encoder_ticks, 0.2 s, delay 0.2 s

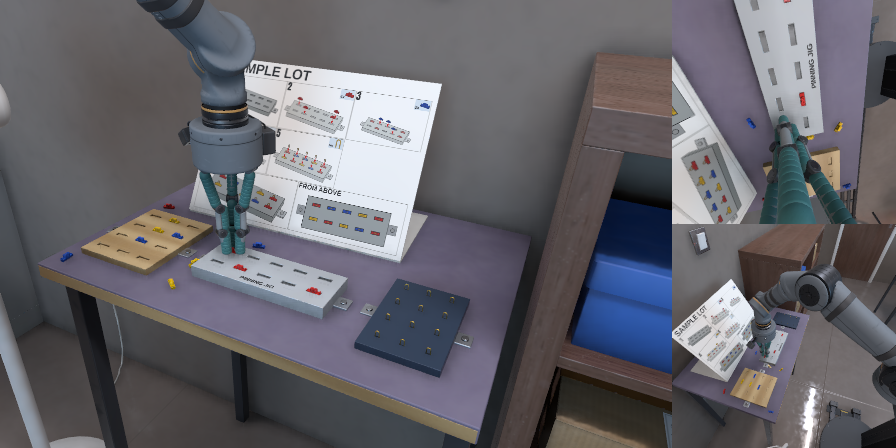R joints 0 19 59 75 -14 53 27, 651 -146 34, 0 0 -100, -86 -51 0, 8. Torso joints 772. Base. Camera 88 -580 441, 81 37 -46, 43 -90 4
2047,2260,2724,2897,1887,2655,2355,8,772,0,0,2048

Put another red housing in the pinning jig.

2047,2260,2724,2897,1887,2655,2355,24,772,0,0,2048
